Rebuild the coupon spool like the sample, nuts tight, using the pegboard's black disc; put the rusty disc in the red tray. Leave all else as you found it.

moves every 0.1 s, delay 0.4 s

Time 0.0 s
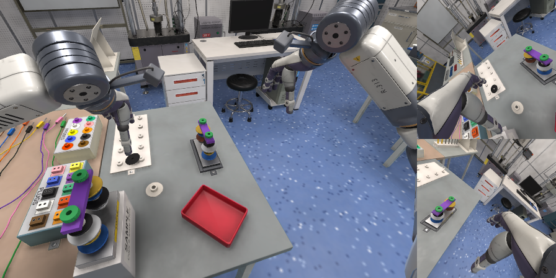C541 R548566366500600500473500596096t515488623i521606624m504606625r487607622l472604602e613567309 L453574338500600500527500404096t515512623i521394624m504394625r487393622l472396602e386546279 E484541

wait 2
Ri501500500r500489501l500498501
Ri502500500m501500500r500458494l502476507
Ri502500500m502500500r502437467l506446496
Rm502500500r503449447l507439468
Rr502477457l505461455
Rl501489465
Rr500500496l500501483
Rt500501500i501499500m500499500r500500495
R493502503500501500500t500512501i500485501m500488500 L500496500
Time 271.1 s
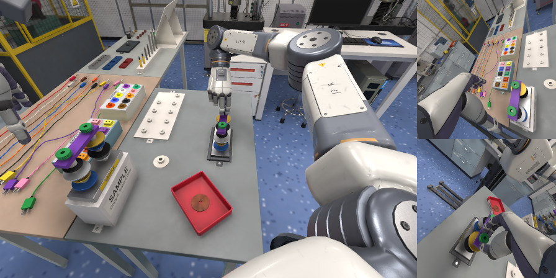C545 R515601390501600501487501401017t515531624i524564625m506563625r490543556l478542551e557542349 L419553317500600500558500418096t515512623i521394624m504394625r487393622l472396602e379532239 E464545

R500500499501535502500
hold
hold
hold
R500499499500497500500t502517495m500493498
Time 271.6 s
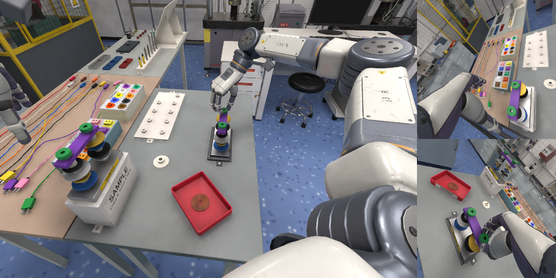C544 R515601390502600499408501460017t515531624i524564625m506563625r490543556l478542551e584543340 L419553317500600500558500418096t515512623i521394624m504394625r487393622l472396602e379532239 E464545

R500499499500491500500t501508498i499496499m500497499e492495504
R500498500500473499500t500499500i500501500m500501500
R500498500501454499500t500497500i500503500m500502500
R499499500500443500500t500496500i500504500m500503500
R499499500500441500500
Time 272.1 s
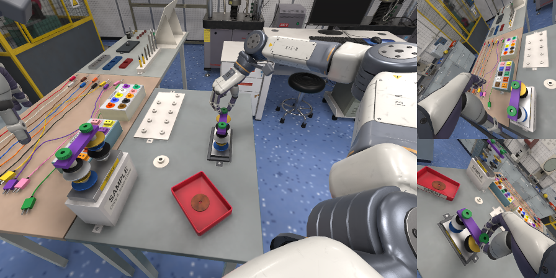C545 R515601390500600500404500471018t515531624i524564625m506563625r490543556l478542551e588543338 L419553317500600500558500418096t515512623i521394624m504394625r487393622l472396602e379532239 E464545

R499500500500441500500i500501500m500502499
R499500500500440499500t500498500m500502500r500499502l500499501
R499500500500439499500r500498506l500499503e455495507
R499500500500439499500i500501500r500498504
R500499500500440499500m501501500r500497504l501498506e476485500
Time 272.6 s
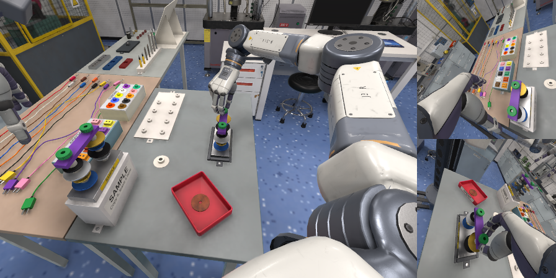C545 R515600390500600501446501416026t515527624i524568625m506567625r490543556l478542551e569542346 L419553317500600500558500418096t515512623i521394624m504394625r487393622l472396602e379532239 E464545

R500499500500441499500r500498504l501499503
R500499500501440499500l500500503
R500500500500441500500l500500502e507484496
R500500500500440500500r500500502
R500500500500441500500r500501502l501499502
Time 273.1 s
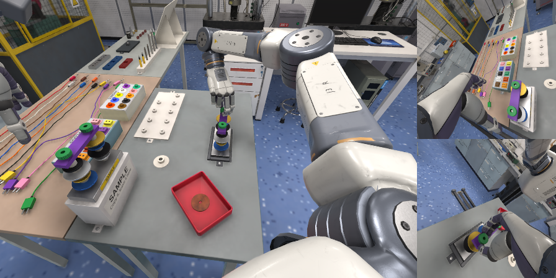C545 R515600389500600500541501409029t515525624i524569625m506569625r490541561l478540555e551540349 L419553317500600500558500418096t515512623i521394624m504394625r487393622l472396602e379532239 E464545

R500500499500440500500
R500500499500440500500e533489491
R500501499500440500500
R500501499500445500500e544506489
R500501499500463500500
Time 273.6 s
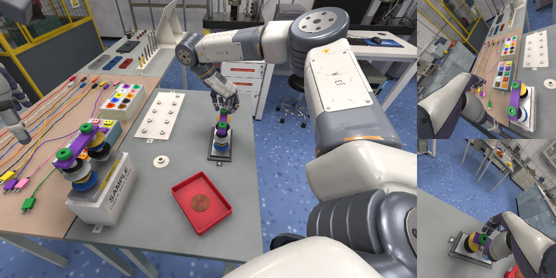C545 R515600390499600501599501485029t515525624i524569625m507569625r490539565l478539559e555532347 L419553317500600500558500418096t515512623i521394624m504394625r487393622l472396602e379532239 E464545

R500500500500483500500
hold
R499500500
hold
Rt500504500i500495500m500495500
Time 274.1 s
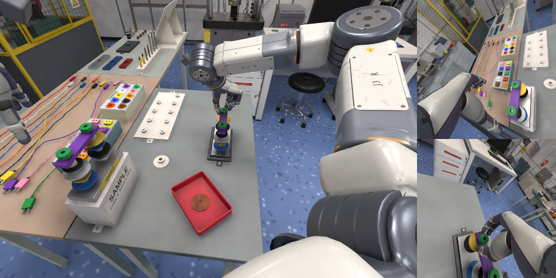C544 R515600389499600500573501568029t515525624i524569625m507569625r490540566l479539560e572532343 L419553317500600500558500418096t515512623i521394624m504394625r487393622l472396602e379532239 E464545

R501501500
R500502500500513500500i500495500m500495500
R500501501500535500500t500503500i500496500m499500500
R499501501500553499500t500499500i499500500m500499500
R499501501500560499500t501507498i499497499m500496498r500500499l500500499
